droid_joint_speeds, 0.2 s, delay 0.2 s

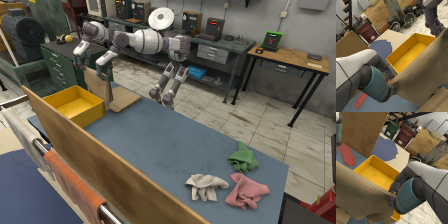R joints 139 16 -79 59 68 -78 40, 1003 -9 303, 3 1 -100, 100 5 3, 1, tips 23 51 151, 29 73 154, 6 71 154. L joints -29 147 76 64 97 -62 18, 994 214 301, 2 0 -100, -97 23 -2, 3, tips 25 -49 151, 31 -73 155, 6 -72 153. Torso joints 268. Base. Camera 1586 1126 825, -65 -45 -61, -60 80 5

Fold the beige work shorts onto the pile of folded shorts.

[-0.08, 0.05, -0.10, 0.09, 0.00, 0.10, 0.08, 1.00, 0.000, 0.000, 0.000, 0.000, 0.000, 0.000, 0.000, 0.000, 0.000, -0.09, -0.04, -0.05, 0.09, -0.05, 0.11, 0.06, 1.00, 0.000, 0.000, 0.000, 0.000, 0.000, 0.000, 0.000, 0.000, 0.000, 0.022, 0.000, 0.000, 0.00]
